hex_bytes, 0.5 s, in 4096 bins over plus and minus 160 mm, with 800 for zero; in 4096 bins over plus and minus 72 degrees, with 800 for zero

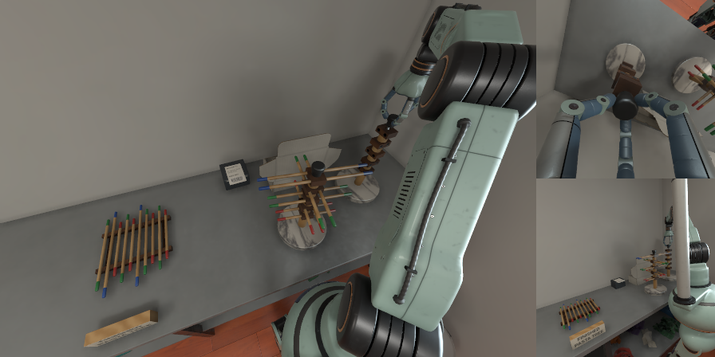R 426 384 586, 0 100 0, -96 0 -28, 31, tips 0 -24 146, 20 12 147, -20 12 146. Base. Head -22 50. Camera 766, 0 77 64, 100 0 0

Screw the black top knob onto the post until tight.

80C80386E800800800E23800800800800800800800800800800800800800800
